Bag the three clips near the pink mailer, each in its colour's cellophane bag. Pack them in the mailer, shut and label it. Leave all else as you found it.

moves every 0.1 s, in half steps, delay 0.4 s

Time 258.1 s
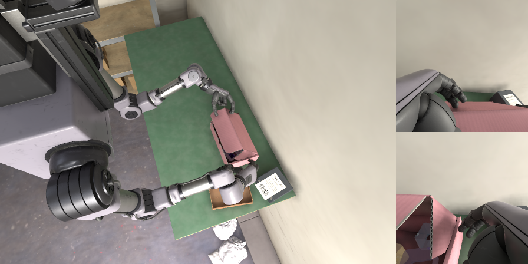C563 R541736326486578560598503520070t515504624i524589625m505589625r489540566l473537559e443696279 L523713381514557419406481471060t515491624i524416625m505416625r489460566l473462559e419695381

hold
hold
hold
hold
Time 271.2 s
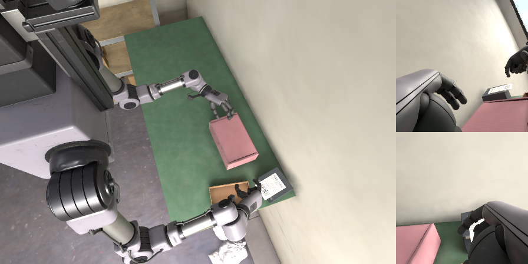C563 R545731300491566575599497515038t515510624i524583626m505544574r489540566l473538560e446691244 L525725383536575445431561539053t515489625i523422626m505421626r489460566l473462560e418695394

R527518464523520544500t500502500i500497500 Lt500500501i500500501m500501500r500499500l500501500
R515520483520520556500t500503500 Lt500496501i500500501
R511522491518522561500t500501500i499496499 Lt500499500r500500501
R506522496516522561500t500499500i500499500 Lt500492498i500504499m500503499r500500499l500500499
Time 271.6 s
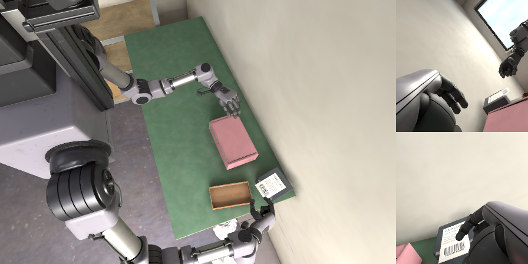C563 R557732284496552586600497506020t515522624i522569626m505544574r489540566l473538560e457684233 L534720382540574445451567556036t515480624i523429625m505429625r489460566l473462560e430691397

R504520500516520563500t500499500 Lt500498500i500500499m500500501r500501500l500499500
R504518502516520563500t501506499i500495499m500500499r500500499l500500499 Li500499500m500499501
R504520502516520563500t500502500i500501500m500500501r500500501 Lm500498501l500500501
R502520502516520563500m500500501
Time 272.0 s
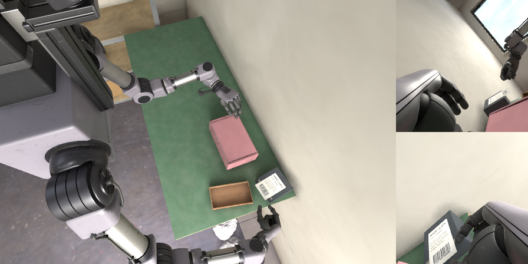C563 R561736278494535593593536493014t515526624i522566625m505544574r489540566l473538560e464682235 L535720382540574445453568557034t515479625i523430626m505430625r489459566l473463559e432690398

R502518502516520563500m500500501r500500501
R502518502516520563500l500500501
R500520502516518563500m500500499
R500516502514514551500
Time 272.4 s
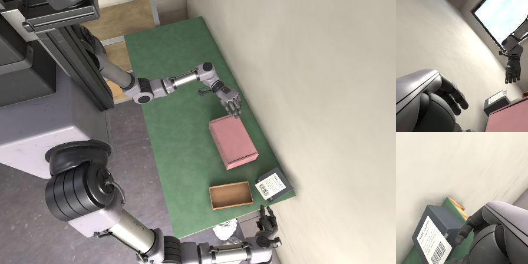C563 R562740279495520598564576488010t515528624i522563625m505544574r489540565l473538559e470682240 L535720382540574445453568557032t515477624i523430625m505430626r489460566l473462559e432690398

R502512502509512539500
R500506502504506524500
R500502502501502508500
hold
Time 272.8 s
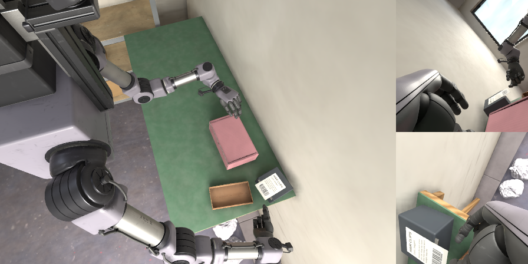C563 R562744279503507600519598492013t515527624i522566625m505544575r489540567l473538560e482679246 L535720382540574445453568557032t515477625i523430625m505430626r489460566l473462560e432690398

hold
hold
hold
hold
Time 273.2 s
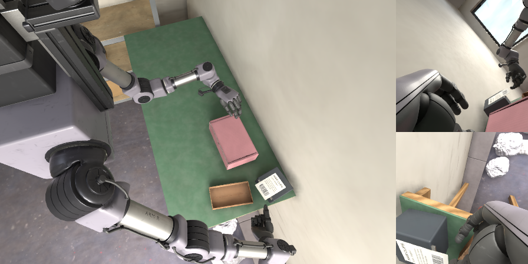C563 R563745280508503600500600497013t515527624i522566625m505544574r489540567l473538560e489674250 L535720382540574445453568557032t515477625i523430625m505430626r489460566l473462560e432690398

hold
hold
hold
R502500506
R503500512
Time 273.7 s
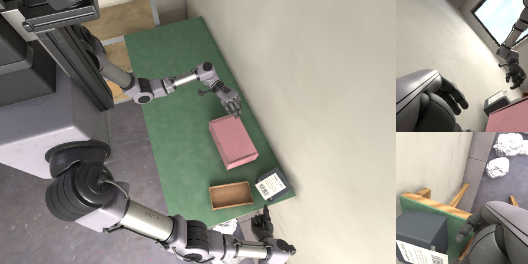C563 R563745280508503600500600497013t515527624i522566625m505544574r489540567l473538560e489674250 L535720382540574445453568557032t515477625i523430625m505430626r489460566l473462560e432690398

R505500520
R508500525
R506502528
R506502528
R502502526
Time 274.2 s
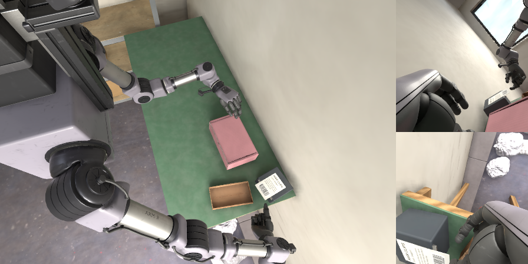C563 R563745281508504600500600496013t515527624i522566625m505544574r489540567l473538560e489675251 L535720382540574445453568557032t515477625i523430625m505430626r489460566l473462560e432690398

R502500524
R501500520
R501500514
hold
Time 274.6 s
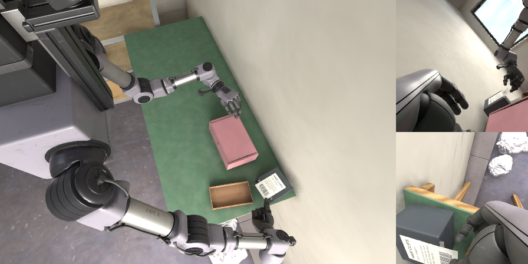C563 R564745287508503600500600496013t515527624i522566625m505544574r489540567l473538560e490675254 L535720382540574445453568557032t515477625i523430625m505430626r489460566l473462560e432690398

hold
hold
hold
hold
